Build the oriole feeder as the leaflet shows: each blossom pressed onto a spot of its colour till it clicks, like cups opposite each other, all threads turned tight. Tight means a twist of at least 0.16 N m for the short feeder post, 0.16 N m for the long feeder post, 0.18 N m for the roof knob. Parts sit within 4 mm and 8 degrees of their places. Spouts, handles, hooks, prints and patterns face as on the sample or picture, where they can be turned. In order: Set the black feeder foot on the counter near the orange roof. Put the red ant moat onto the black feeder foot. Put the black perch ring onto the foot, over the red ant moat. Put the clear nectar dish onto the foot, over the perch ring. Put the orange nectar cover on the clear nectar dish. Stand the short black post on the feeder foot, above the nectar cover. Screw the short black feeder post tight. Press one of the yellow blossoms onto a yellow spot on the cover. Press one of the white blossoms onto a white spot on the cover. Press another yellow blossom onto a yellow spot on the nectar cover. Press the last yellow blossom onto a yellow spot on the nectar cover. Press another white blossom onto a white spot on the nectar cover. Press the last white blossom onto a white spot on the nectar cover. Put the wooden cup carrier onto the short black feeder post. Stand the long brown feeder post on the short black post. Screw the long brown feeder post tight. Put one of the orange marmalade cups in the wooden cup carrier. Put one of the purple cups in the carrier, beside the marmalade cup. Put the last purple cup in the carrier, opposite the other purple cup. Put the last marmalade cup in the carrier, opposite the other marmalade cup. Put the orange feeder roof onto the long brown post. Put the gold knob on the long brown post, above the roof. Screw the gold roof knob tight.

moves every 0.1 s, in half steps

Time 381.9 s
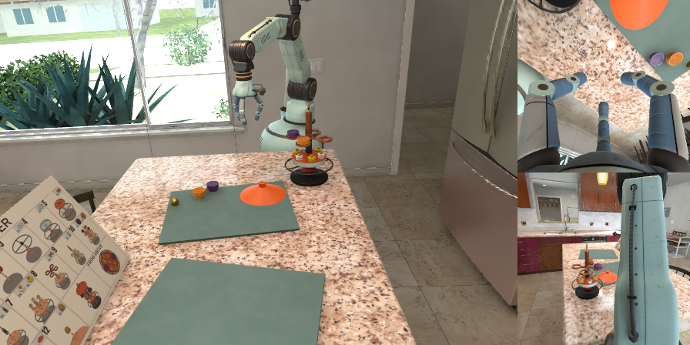C524 R480602609500600499404500471058t500463646i532518646m468518647e524528682

B435495501
B434495501
B435495501
B440495501
B445496501
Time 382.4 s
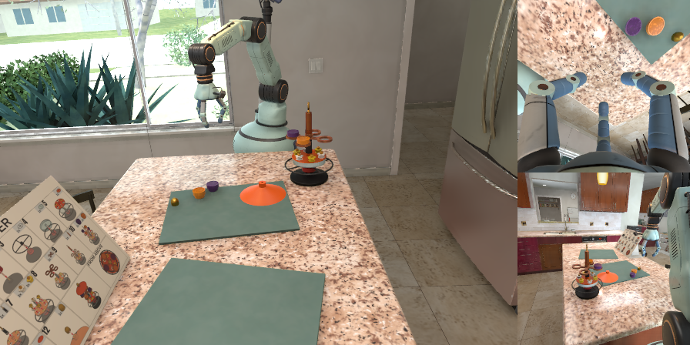C524 R444602607501600500404501471058t500463646i532518646m468518647e489528680

B452497500
B461497500
B471497500
B481498500
B492500500
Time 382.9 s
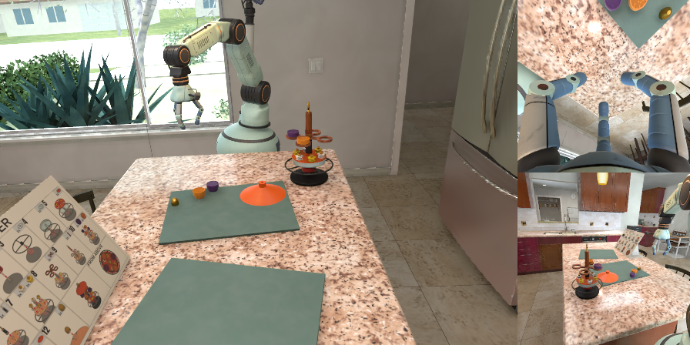C524 R424602606501600500404501471058t500463646i532518646m468518647e469528680

hold
hold
hold
hold
hold
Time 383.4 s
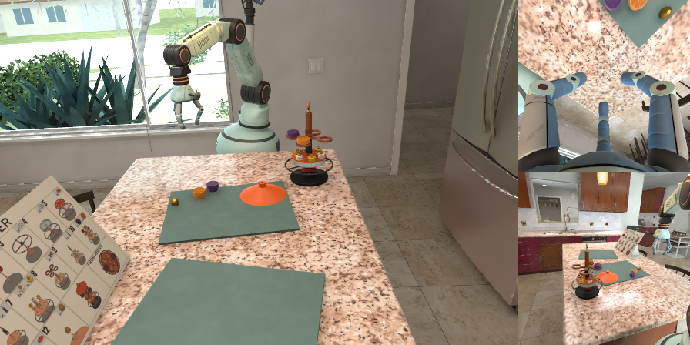C524 R425602606501600500404500471058t500463646i532518646m468518647e469528680

hold
hold
hold
hold
R506514490500498500500
